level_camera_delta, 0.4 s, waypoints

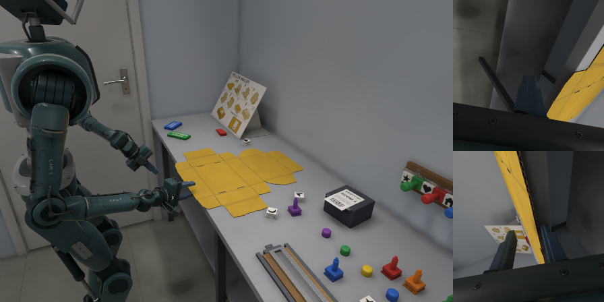R -137 679 1040, 66 24 71, -23 97 -11, 38. L -313 702 1219, 60 78 18, 69 -61 38, 0. Base. Camera 1456, 0 44 90, 100 0 0

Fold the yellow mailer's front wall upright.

R507502508500500500462 L500502500500500500501 B500500500
